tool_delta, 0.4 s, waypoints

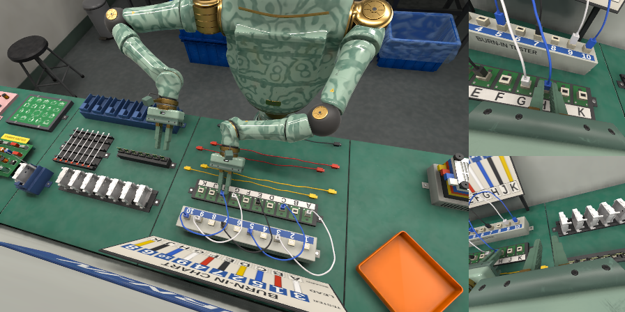R -299 648 440, -20 57 -80, -97 0 25, 20. L -108 771 326, -21 58 -79, -97 0 26, 12. Base. Camera 818, -8 86 51, 100 9 0

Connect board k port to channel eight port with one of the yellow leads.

R500499500502497497500 L502498488500500500515 B500500500
